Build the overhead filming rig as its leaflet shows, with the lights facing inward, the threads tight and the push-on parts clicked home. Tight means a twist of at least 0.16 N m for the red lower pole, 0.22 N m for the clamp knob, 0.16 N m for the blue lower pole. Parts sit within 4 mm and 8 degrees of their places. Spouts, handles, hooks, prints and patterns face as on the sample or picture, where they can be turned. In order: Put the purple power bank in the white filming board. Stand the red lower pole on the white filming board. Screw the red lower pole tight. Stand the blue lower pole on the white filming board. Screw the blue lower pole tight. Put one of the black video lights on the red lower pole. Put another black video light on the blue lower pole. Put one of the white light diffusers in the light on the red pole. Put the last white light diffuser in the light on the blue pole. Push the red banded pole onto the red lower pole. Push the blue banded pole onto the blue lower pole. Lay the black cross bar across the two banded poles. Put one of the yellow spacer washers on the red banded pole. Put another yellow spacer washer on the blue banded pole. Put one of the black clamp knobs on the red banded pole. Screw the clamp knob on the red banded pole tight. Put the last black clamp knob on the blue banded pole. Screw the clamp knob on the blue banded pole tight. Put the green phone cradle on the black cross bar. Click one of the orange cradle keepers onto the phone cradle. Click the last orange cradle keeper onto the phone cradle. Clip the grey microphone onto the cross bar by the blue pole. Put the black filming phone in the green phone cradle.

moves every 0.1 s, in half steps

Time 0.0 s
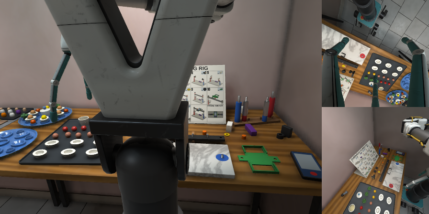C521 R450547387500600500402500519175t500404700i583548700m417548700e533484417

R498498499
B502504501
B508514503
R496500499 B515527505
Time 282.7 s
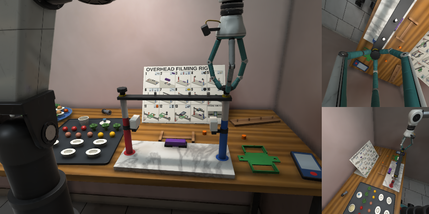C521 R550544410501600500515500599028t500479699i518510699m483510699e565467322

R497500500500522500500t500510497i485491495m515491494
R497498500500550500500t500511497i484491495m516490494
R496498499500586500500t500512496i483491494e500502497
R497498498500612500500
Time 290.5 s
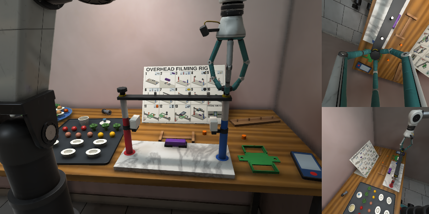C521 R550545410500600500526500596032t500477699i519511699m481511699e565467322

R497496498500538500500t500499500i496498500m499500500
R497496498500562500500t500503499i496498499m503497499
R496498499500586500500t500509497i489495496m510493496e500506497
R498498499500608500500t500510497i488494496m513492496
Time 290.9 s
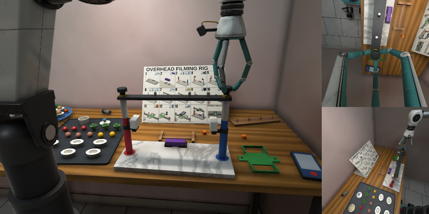C521 R549545410500600500562500579029t500479699i518509699m482511699e565467322

R498498499500624500500
R498498499500634500500i488495496
R497498498500636500500m511492496
R497498498501638498500i487496496e498500496
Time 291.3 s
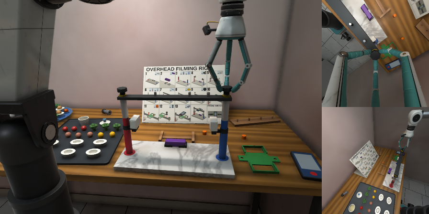C521 R550545410500600500599500513028t500479699i518509699m483511699e565467322

R497498498501638498500
R497498500500638500500
R497498500500638500500
R497498500500638500500e500500497
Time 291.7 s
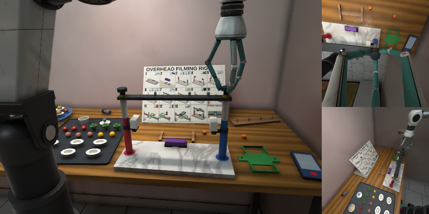C521 R550545410500600500584500446028t500479699i518509699m483511699e565467323

R497498498501638498500
R497498498501638498500
R497498498501638498500e499504494
R497498498502638501500
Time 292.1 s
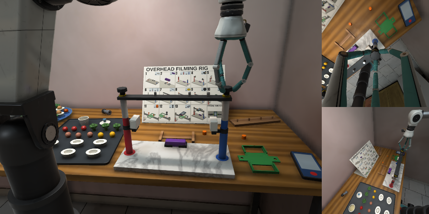C521 R550545410501600500508500400028t500480699i518509699m483511699e565467323

R497498500502638501500
R498498499500638500500i487497496m511491496
R496498499500638500500
R497498500500638500500e499500494
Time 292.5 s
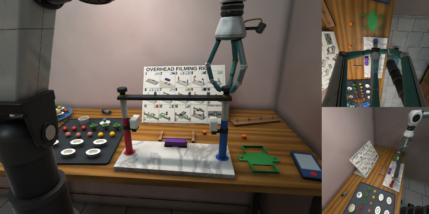C521 R550545410500600500434500425028t500480699i518510699m482511699e565466322

R496498499500638500500
R497498498500640500500i486496496m512491496
R497498500500640500500i487496496e500504497
R497498500501638498500
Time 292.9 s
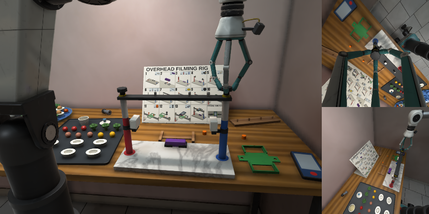C521 R550545410500600500401500487028t500480699i518510699m482511699e565467322

R497498500501638498500
R497498500500638500500
R497498500500636500500
R498498499500620500500
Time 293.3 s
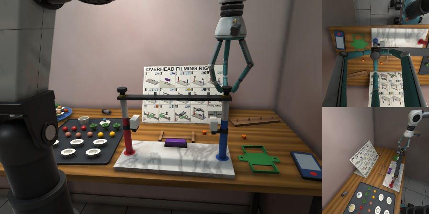C521 R550545410500600500428500570028t500480699i518510699m482511699e565466323

R498498499500598500500e499504494
R498496499500562500500m512492496
R497496500500532500500
Ri487497496
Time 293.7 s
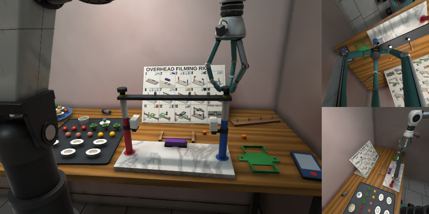C521 R550545410500600500457500590028t500480699i518510699m482511699e565467323

hold
hold
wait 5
R497496500500494500500t500504499i493498498m506496498
R497496500500484500500t500501500i500500501m500500501
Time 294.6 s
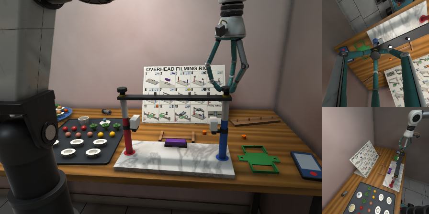C521 R550545410500600500456500590029t500479699i518510699m482511699e565467323

R497496500500460500500t500499500i501501500m499501500
R497498500500432500500t500499500i501501500m499501500
R497498500500404500500t500498499i502501499m499501499
R497498500500384500500t500498500i502501500m498502500
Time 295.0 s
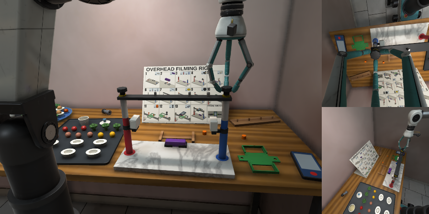C521 R550545410500600500423500564034t500476698i520512699m480512699e565467323

R497498498500374500500t500498500i502501500m498501500e499504492
R497498498500370500500i502501500m498501500
R497498498500368500500t500498500i502501500m498500500
R497498498500368500500m498500500
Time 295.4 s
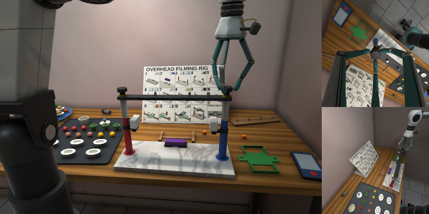C521 R550545410500600500400500494039t500474699i523513699m478513699e565467323

R496498499500368500500
R497496500501368498500e498500496
R498496499501368498500t500500501
R497498498500368500500
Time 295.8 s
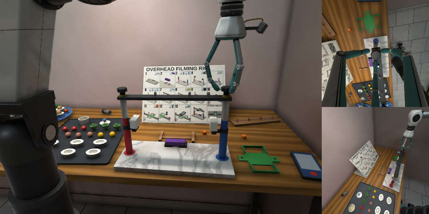C521 R550545410500600500433500425040t500473699i523513699m477513699e565467323

R497498498498368499500e500502497
R497498498498368499500
R497498500500368500500
R497498498500368500500
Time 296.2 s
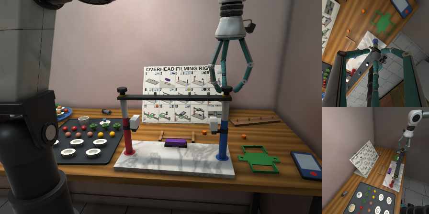C521 R550545410500600500505500400040t500473700i523513699m477513699e565467323

R497496498500368500500e498502496
R497496498500368500500
R497496500500368500500
R497498500500368500500
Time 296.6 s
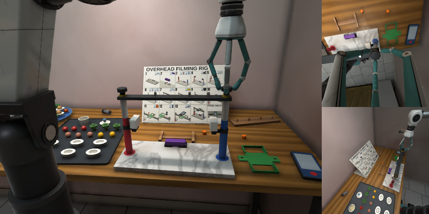C521 R550545410500600500573500432040t500473700i523513699m477513699e565467323

R497498500500368500500e499502494
R497498498500368500500
R497498498500368500500
R497496498500368500500
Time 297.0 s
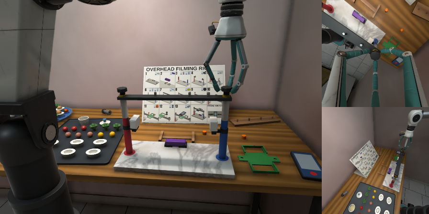C521 R550545410500600500600500503040t500473700i523513699m477513699e565467323

R498496499500368500500e498502499
R498498499498368499500
R498498499498368499500
R496498499500370500500
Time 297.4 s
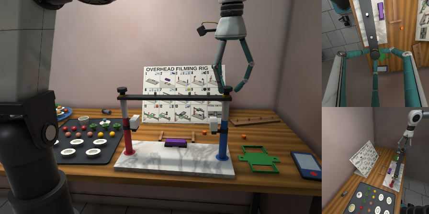C521 R550545410500600500576500565040t500473700i523513699m477513699e565467323

R496496499500384500500e499506494
R497498498500406500500
R498498499500440500500
R498498499500470500500
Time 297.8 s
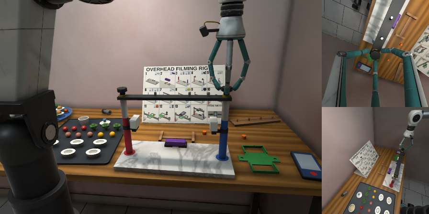C521 R550545410500600500525500597040t500473700i523513699m477513699e565468322

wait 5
R497498498
hold
hold
R497498498t500506500i496498500m504498500
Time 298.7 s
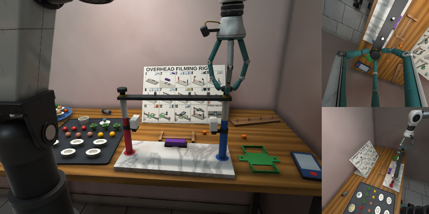C521 R550545410500600500523500597040t500474700i523513699m477513699e565468322

R497498498500504500500
R497498498500508500500t500506500i496498500m504498500
R496498499500512500500t500501499i496498500m504498500
R497498500500522500500i501500500m504497500
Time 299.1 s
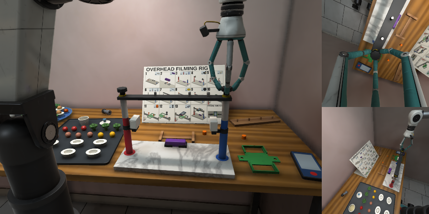C521 R550545410500600500528500596031t500478700i519511700m481511700e565468322

R497498500500536500500t500506499i496498499m504497499
R497498500500562500500t500512497i489495496m510494496
R496498499500586500500t500513497i487493496m510493496
R496498499500610500500t500511497m510492496
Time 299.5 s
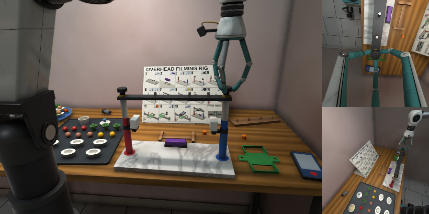C521 R550545410500600500562500579028t500480699i518510699m483511699e565467323

R497496500501624498500e499504494
R497496500501632498500t500511497
R497498500501636498500i488493496m510491496
R497498500500638500500
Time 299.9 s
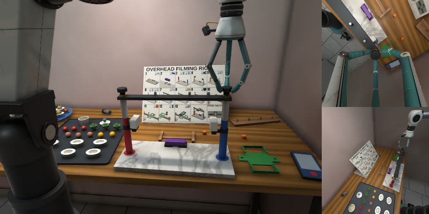C521 R550545410501600500599499514028t500480699i518510699m482511699e565467323

R497498500500638500500t500512497i487493496m511491496
R498498499502638501500i487492496
R498496499503638500500e496500495
R498496499501640498500m512491495
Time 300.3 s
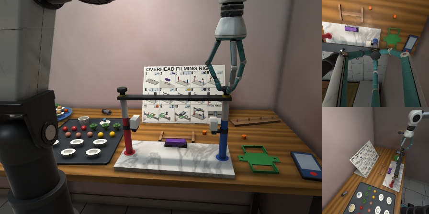C521 R550545410500600500578500438028t500480699i518511699m482511699e565467322

R498498499500638500500
R497498500500638500500e500500497
R497498498500638500500t500513496i486491495m513490495
R497498498500638500500
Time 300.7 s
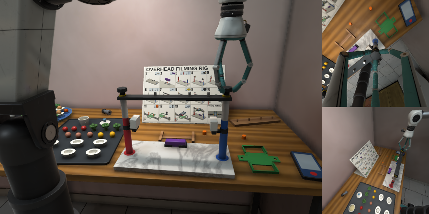C521 R550545410500600500508500400028t500480699i518511699m482511699e565467323

R497498498500638500500e499504494
R497498498500638500500i485490495m514489495
R498496499500638500500
R497498498500638500500t500514496i484490494m514489494
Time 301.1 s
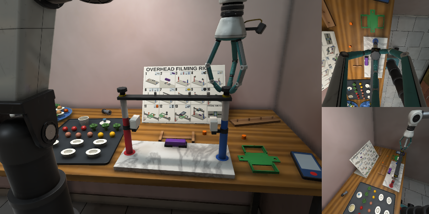C521 R550545410500600500442500419028t500480699i518510699m483511699e565467322

R496498499500640500500
R496496499500640500500m515489494e499500494
R497496498500638500500
R497498498500638500500
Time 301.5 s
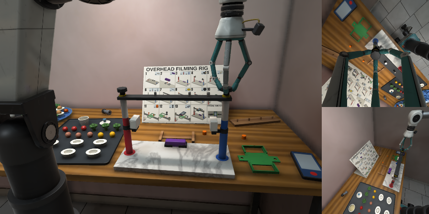C521 R550545410500600500400500497028t500480699i518510699m483511699e565467322

R497498498500638500500
R496498499500638500500e500504497
R496496499500636500500
R497496500500620500500
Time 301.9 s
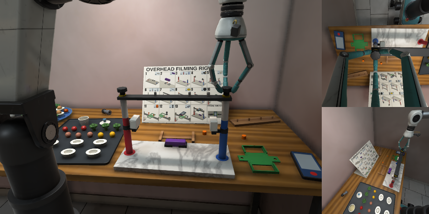C521 R550545410500600500428500570028t500480699i518510699m483511699e565467322

R497496500500598500500
R496496499501562498500
R496496499501532498500
hold
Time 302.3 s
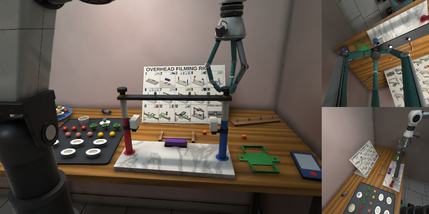C521 R550545410501600500457500590028t500480699i518510699m483511699e565466323

hold
hold
hold
R497498498500494500500t500507498i491495497m507494497
R496498499500484500500t500499500i500500501m501500500
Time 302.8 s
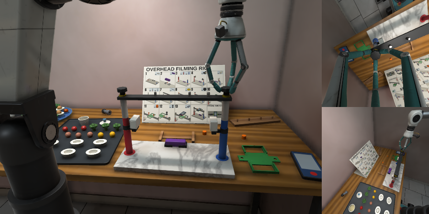C521 R550545410501600500456500590029t500479699i518510699m482511699e565466323

R497496498500460500500i501500500m499500500
R498496499500432500500t500499500i502501500m499501500
R498498499500404500500t500499500m499501500e498502496
R497498500500384500500t500498500i502501500m498502500
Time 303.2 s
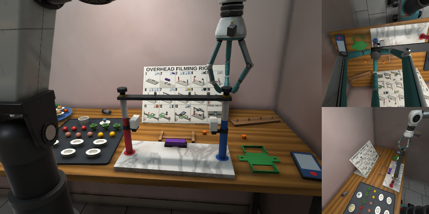C521 R550545410500600500424500565033t500477700i520512699m480512699e565466322

R496498499500374500500t500496500i503502500m497502500
R497498498500370500500
R497498498498368499500m498501500e500502497
R498496499498368499500t500499500
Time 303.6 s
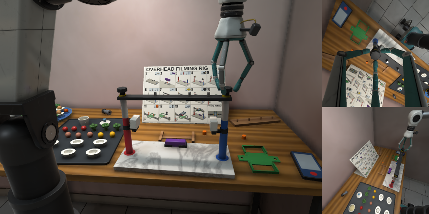C521 R549545410500600500400500494040t500473700i523514700m477514699e565466322

R497496500500368500500
R498498499500368500500
R497498498500368500500e499504492
R497498498500368500500
